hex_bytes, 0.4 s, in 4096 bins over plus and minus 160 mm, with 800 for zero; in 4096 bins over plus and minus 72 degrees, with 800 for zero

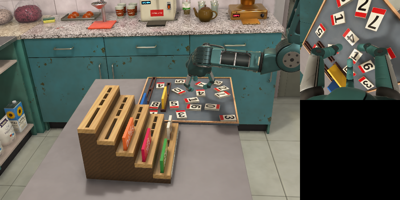R 156 569 1215, 2 90 44, 13 43 -89, 46, tips 0 -31 153, 27 15 152, -27 16 152. Base. Camera 644, -3 46 89, 100 6 0

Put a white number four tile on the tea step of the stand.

8EA74A9E380B80E900B15800800800800800800800800800800800800
